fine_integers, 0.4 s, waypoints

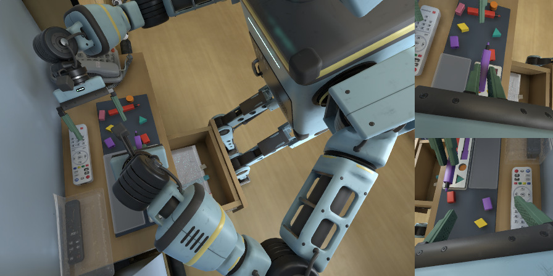R 593 -2 195, -17 64 -75, 96 27 1, 110. L 509 100 201, 1 -64 -77, -100 0 -1, 15. Base. Camera 478 340 721, -26 -39 -88, -94 32 14
59325,-236,19455,-15103,-19986,-5844,11000,50914,9970,20143,18171,-18195,6698,1463,0,0,0

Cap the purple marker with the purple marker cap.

59909,560,19051,-14568,-20313,-5664,11000,50907,9931,20164,18027,-18256,6631,0,-50,0,3
